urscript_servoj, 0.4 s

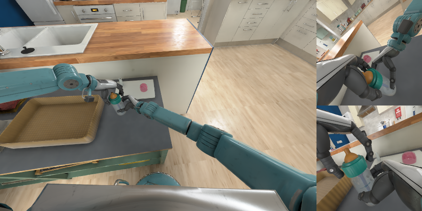R joints 52 -5 -70 60 30 -15 80, 522 233 61, -13 88 -45, 99 13 -2, 50, tips 16 13 124, 22 77 126, 5 78 125. L joints 99 63 -105 111 72 -40 18, 521 237 133, 0 1 -100, -80 61 1, 66, tips 15 -6 124, 21 -87 125, 4 -87 125. Torso joints 237. Base. Camera 170 1 561, 58 1 -81, 2 -100 0
servoj([0.9011, -0.0933, -1.2156, 1.0413, 0.5310, -0.2552, 1.3979]) # right
rq_move(122) # right
set_thumb([0.016, 0.013, 0.124]) # right
set_index([0.022, 0.077, 0.126]) # right
set_middle([0.005, 0.078, 0.125]) # right
servoj([1.7315, 1.0918, -1.8275, 1.9311, 1.2608, -0.6923, 0.3140]) # left
rq_move(79) # left
set_thumb([0.015, -0.006, 0.124]) # left
set_index([0.021, -0.087, 0.125]) # left
set_middle([0.004, -0.087, 0.125]) # left
set_torso([0.237])
set_base([0.000, 0.000, 0.0000])

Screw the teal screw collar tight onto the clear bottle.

servoj([0.9032, -0.0949, -1.2203, 1.0330, 0.5376, -0.2526, 1.3977]) # right
rq_move(162) # right
set_thumb([0.020, 0.060, 0.108]) # right
set_index([0.020, 0.047, 0.117]) # right
set_middle([0.005, 0.061, 0.121]) # right
servoj([1.5454, 0.9951, -1.6256, 2.0914, 0.7120, -1.2392, 1.3554]) # left
set_index([0.021, -0.088, 0.125]) # left
